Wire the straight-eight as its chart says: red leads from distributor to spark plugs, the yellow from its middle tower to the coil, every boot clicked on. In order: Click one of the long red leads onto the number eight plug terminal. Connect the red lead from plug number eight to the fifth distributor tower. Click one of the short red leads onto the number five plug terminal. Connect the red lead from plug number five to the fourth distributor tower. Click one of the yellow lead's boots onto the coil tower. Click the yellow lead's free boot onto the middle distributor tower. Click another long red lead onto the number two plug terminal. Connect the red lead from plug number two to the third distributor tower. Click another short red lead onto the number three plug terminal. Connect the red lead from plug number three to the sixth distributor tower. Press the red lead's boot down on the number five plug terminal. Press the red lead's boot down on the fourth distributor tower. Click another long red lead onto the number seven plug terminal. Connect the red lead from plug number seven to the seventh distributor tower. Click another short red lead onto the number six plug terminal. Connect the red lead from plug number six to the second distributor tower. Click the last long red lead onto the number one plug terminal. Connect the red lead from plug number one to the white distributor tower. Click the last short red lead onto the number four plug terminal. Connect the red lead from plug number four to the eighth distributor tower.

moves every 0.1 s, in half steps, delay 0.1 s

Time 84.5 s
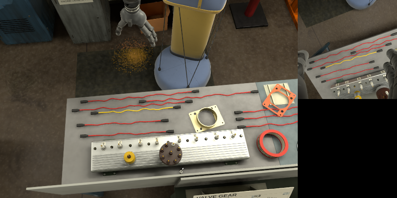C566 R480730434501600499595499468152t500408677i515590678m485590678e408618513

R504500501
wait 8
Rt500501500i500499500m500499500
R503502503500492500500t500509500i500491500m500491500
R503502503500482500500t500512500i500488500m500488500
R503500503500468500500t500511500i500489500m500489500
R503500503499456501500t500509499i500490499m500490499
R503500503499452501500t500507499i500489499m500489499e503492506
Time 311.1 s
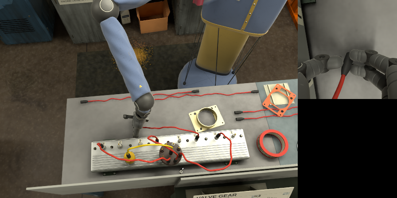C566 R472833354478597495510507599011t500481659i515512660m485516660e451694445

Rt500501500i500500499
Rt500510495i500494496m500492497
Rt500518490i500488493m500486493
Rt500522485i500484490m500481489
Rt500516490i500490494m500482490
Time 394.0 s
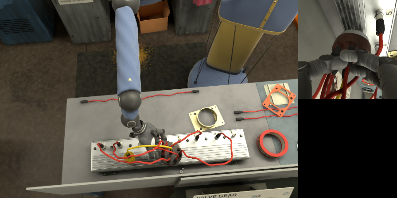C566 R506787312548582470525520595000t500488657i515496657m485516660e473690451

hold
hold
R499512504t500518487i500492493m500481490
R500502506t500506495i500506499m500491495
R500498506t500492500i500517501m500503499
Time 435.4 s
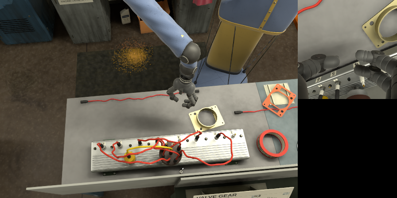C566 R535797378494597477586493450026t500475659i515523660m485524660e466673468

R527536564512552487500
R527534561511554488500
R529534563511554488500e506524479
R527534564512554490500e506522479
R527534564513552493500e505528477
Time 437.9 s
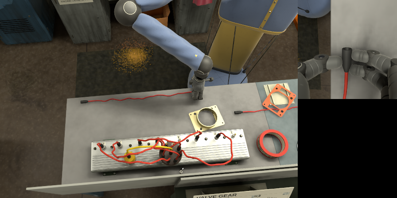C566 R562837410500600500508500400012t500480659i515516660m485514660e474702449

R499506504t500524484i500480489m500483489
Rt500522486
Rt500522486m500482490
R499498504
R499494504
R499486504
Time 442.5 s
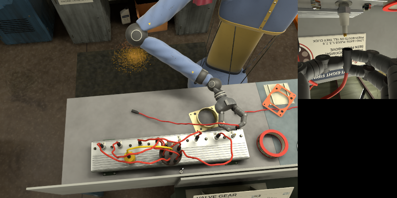C566 R604797338534506406594490533009t500483657i515515659m485513659e480756460

R504500490
hold
hold
hold
R500500503
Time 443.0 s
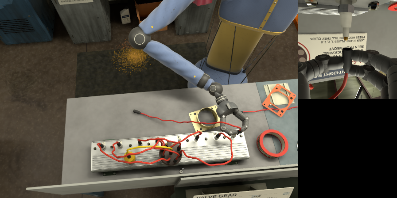C566 R605798333534501406594495533009t500483657i515515659m485513659e483758457

hold
R500500503
hold
hold
R497510503500500503500
R493520504
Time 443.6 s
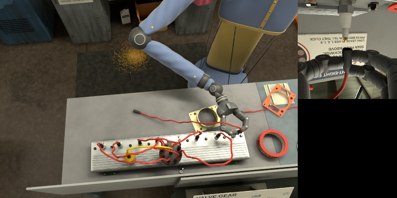C566 R606799333533501406594495533009t500483657i515515659m485513659e483759457

R495522506
R497520503
R500520503501500501500
R499520504e511506488
R499518504e511506488
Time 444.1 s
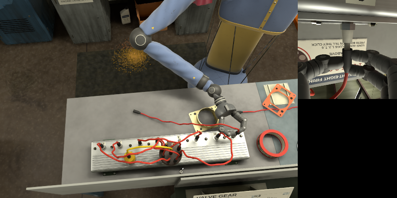C566 R605804333534502406594496533009t500483657i515515659m485513659e484761458

R499522504e512510490
R499524504e513512493
R499526504e513512493
R499524504
hold
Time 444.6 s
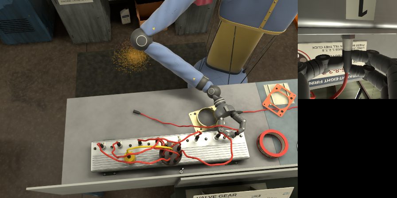C566 R605807333533501406594496533009t500483657i515515659m485513659e485762458

hold
hold
hold
hold
R500516506t500522486i500480489
R499506504t500519488i500483491m500484491
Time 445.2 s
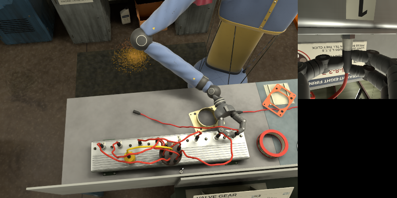C566 R605807333533502406594496533009t500483657i515515659m485513659e485762458

R499498504t500508495i500494496m500495496
R499496504t500496500i500505499m500507500
Rt500492502i500509501m500510501
Rt500491502i500509501m500511501
R499496507m500507501
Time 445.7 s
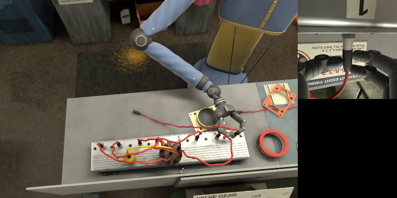C566 R605807333533502406594496533016t500479658i515519659m485518659e484762458

R495496517t500498500i500502500m500502500
R491496530t500501500
R487494540m500499500e489496514
R482490549t500501500e484492520
R476484566e477494536
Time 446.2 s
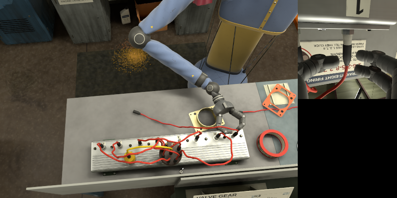C566 R603806339533502406594497533027t500474659i515524660m485524660e482761462

R468482580e467488549
R457480583504500507500e456466558
R444482579510500515500e445442564
R427484569519498524500e434404567
R415486558526496530500e430378574
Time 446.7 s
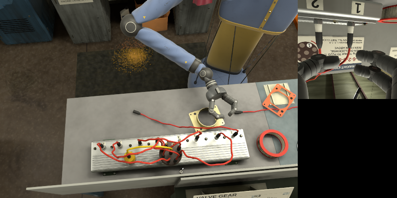C566 R594802357533506406594499533027t500475659i515524660m485524660e470754478

R414486551526494533500e438390592
R418488546526492533500e451412602
R419490545528490532500e463414589
R419490542529490530500
R420490540529490530500
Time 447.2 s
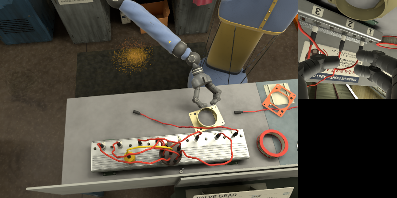C566 R571798373530539413590519540027t500475659i515524660m485524660e455728505

R419490539529488530500
R416492539531486529500
R406498532532486530500e495428506
R399506523532486530500e498438487
R396518509532486527500e502454469
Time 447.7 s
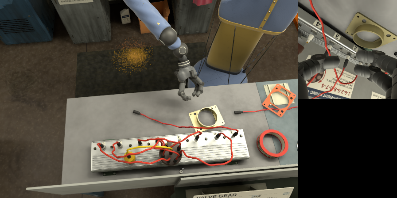C566 R551797383526564428579529554027t500475659i515524660m485524660e451707520

R395528497532486525500e503466450
R396530490530484523500e505466436
R398532489529484522500
R396532487529484522500
R396530487529484522500
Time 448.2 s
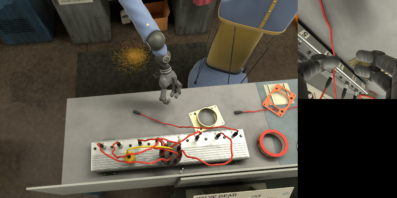C566 R521805384517587454561527575026t500475659i515524660m485524660e451697514

R396530487530484520500e516476405
R398532489529482519500e520476400
R398532486530482518500e524480393
R401534486529482516500e528490389
R426542479524484515500e535498379
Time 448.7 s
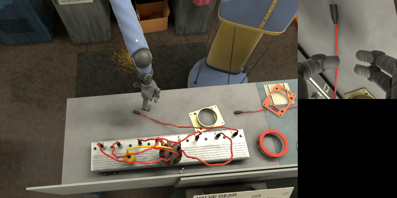C566 R493814381508598481543514589026t500475659i515524660m485524660e454692496

R453556474522488512500e539508377
R475552474516492509500
R490538482510494507500
R496516493
R497504500
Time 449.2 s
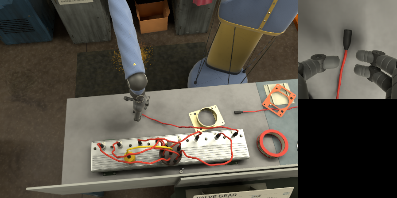C566 R481827376501600500532500595026t500475659i515524660m485524660e461693475

hold
hold
R499502501
hold
hold
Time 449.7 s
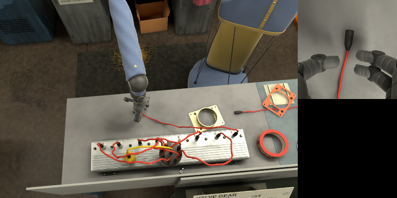C566 R480827375500600500532500595026t500475659i515524660m485524660e461693474

R497502503
hold
hold
hold
R486518509501502501500t500505500i500495500m500495500
R473538513501506501500
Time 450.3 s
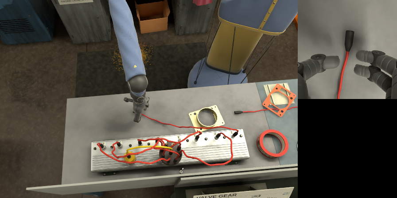C566 R480828375500600500532500595026t500475659i515524660m485524660e461693474

R471542514500506503500i500495500m500495500
R475536512500504503500t500503500i500495500m500495500
R486524509t500503500i500495500m500495500
R495518506i500495500m500495500
Rt500498500i500500499m500495500
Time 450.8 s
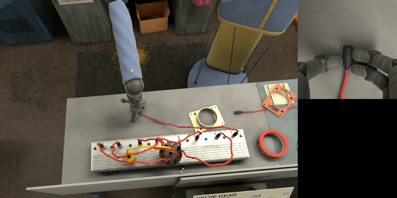C566 R474837378498600501535500594014t500480659i515517660m485516660e461698474

R500508503t500502498i500497498m500497499
Rt500512493i500490495m500491495
Rt500521487i500483491m500486491
Rt500523486i500481490m500483490
Ri500481490
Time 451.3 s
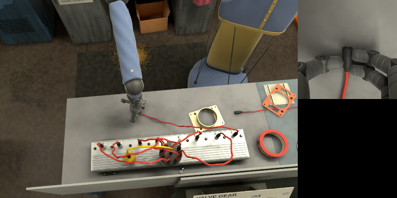C566 R474838378498600501535500594009t500483657i515516659m485513658e461699473

R499498501m500482491
R499494501
R500486503i500480490
R500478503
R499468504e507488484
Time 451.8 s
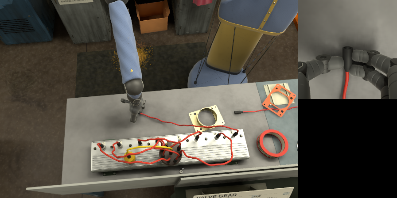C566 R474836378498600501535500594008t500483657i515515659m485513659e461698474

R499462504e507482484
R500466503
R500478503
R497490503
hold
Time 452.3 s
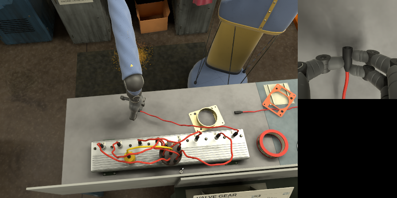C566 R474828378498600500535500594008t500483657i515515660m485513659e460693476

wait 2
R500500503
hold
R500500503
R500498503
hold
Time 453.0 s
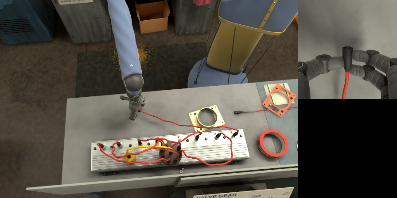C566 R474828378498600501535500594008t500483657i515515660m485513659e460693476

hold
hold
R503496503494506500500
R507490501487512502500
R514480500477520501500
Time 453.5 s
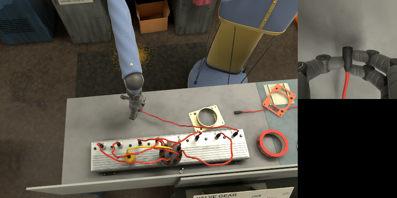C566 R474827378498600499537502593008t500483657i515515660m485513659e460693477

R518470498469528501500
R523466497462532500500
R525464496458534498500
R525464496456534494500
R527464495456532491500e486524573
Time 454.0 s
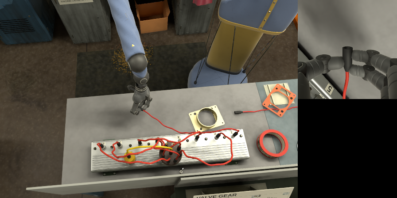C566 R481818375492594467562530573008t500483657i515515659m485513659e453696498

R527462495456530489500e489520567
R528460494456530486500
R531458491454528484500
R534452488451526482500
R534446485453524480500
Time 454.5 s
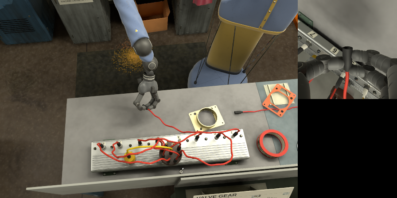C566 R489806372488575435582544535008t500483657i515515660m485513659e451701520

R536440482453524477500
R539438479451522476500
R539438479451518476500e501528499
R539440479453514474500
R540440478451512473500
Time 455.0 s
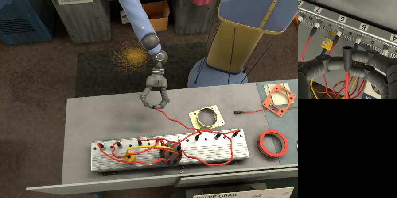C566 R498790366484548414594534502008t500483657i515515660m485513659e451708530

R543450475454510473500
R553462470457508476500
R567480461461506480500e515570385
R577494454467504483500
R571502449473502485500
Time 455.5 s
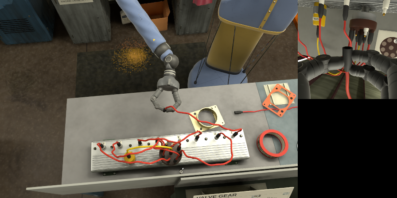C566 R512777357484517403598508485008t500483657i515515659m485513659e452721516

R558508447477502489500
R540506449484502493500e531552406
R520506453490502496500e525528424
R506508450e520514439
R498508446497500500500e517508447
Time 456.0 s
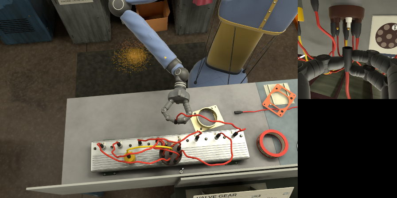C566 R525778341483502401598496483008t500483657i515515660m485513659e459735493

R494506445e516502451
R490508444e516500451
R490506444
R489504448
R492504456
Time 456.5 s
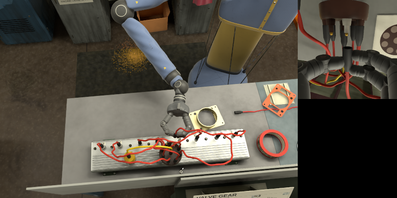C566 R523780326483500401598496483008t500483657i515515660m485513659e462736482

R493504469
R497502486
hold
hold
hold
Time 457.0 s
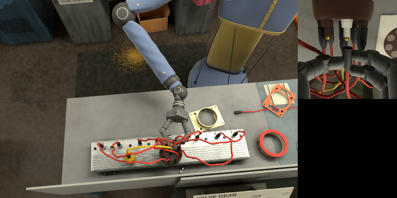C566 R522781318483501401598496483008t500483657i515515660m485513659e464736478

hold
hold
hold
hold
hold
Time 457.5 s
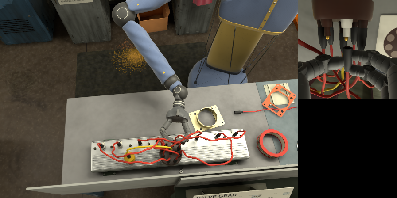C566 R522781318483501401598496483008t500483657i515515660m485513659e464736478

R499502504
R497508503501500501500e505498486
R496516504e507500484
R497520503501500501500
R497522503
R499520504
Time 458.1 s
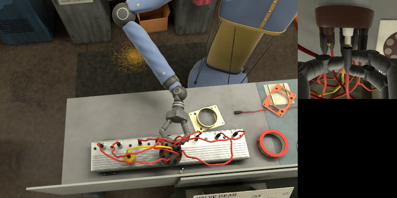C566 R521784318483502401598497483008t500483657i515515660m485513659e464736477

R499518504
R499518504
R499524504
R500524503
R499528504
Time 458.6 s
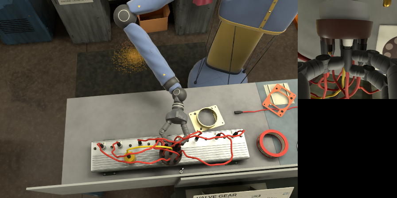C566 R521788318483501401598497483008t500483657i515515660m485513659e465739477

hold
Rt500522486m500481489
hold
hold
R500508503t500520488i500482490m500484491
R500500503t500509495i500492495m500494496e504498487
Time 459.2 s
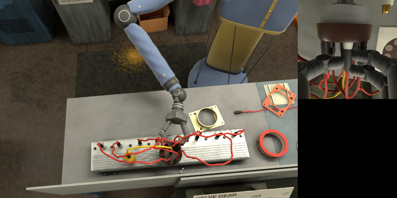C566 R521789318483502401598497483008t500483657i515515660m485513659e466740476

R499498504t500496500i500504499m500506500
Rt500492502i500508500m500510501
R500498503t500491502i500509500m500511501
R500496506t500492502
R500496517t500497501i500502501m500503501
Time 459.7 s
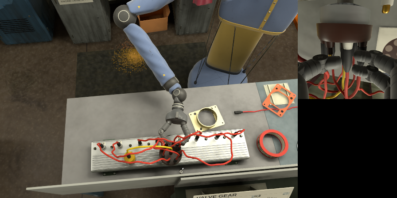C566 R521789318483502401598497483022t500477658i515522660m485521660e465739476

R502494530t500499500
R505494541t500501500i500499500m500499500
R509492552e495500514
R512490569t500501500e492500523
R512488583e488502536
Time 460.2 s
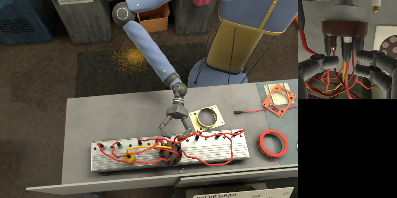C566 R523787326483502402598497483027t500474659i515524660m485524660e463739481

R515488594e487504543
R518486597500500503500e487500543
R527492591509500511500
R533500581517498516500
R542508570528496523500
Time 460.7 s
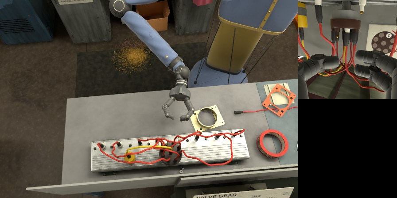C566 R528784351483505402599501483027t500474659i515524660m485524660e459738495

R550514561535494530500e492470503
R554518556538490533500e493460490
R555518552539488531500e491452489
R548516543535488527500e492452485
R541514533529490522500e495450479
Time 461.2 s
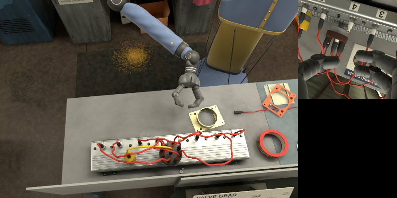C566 R541788367484532406595531495027t500474659i515524660m485524660e456731499

R538516530525490518500e496444475
R537514524522490515500e499436466
R532514516519490512500e502432455
R527512512516492509500e509426435
R526514511514492508500e516422422
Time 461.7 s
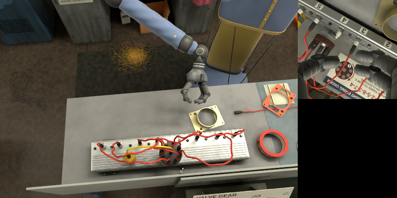C566 R551792373485549414588546511027t500474659i515524660m485524660e455718494

R524516509516492509500e526426406
R521516509516492509500e532426396
R520514508517492511500e546424378
R526514505519490512500e560424367
R530514501520490514500e570438365
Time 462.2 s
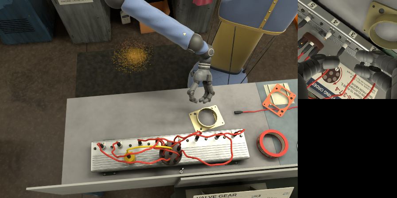C566 R559794375488558419582552524027t500474659i515524660m485524660e461701473

R534514502523490514500e573458376
R541514500524488515500
R557518501532482519500
R571522501537474522500
R582524501540470522500e599458393
